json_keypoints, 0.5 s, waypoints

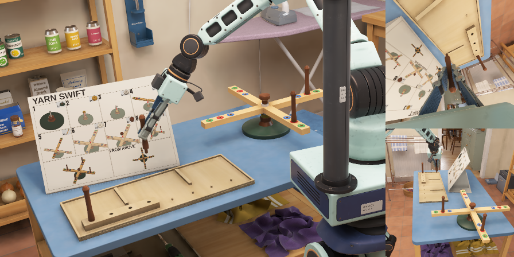R 454 456 1008, 5 59 -81, -100 8 0, 13. Camera -1073 648 1677, 89 -19 -40, -25 -96 -9
{"arm": {"points": [448.0, 384.7, 1105.0, 470.6, 454.2, 1008.4, 438.1, 457.0, 1008.3]}}

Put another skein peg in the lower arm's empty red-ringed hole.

{"arm": {"points": [554.0, 259.0, 1133.5, 602.3, 311.7, 1036.6, 585.8, 323.0, 1036.6]}}
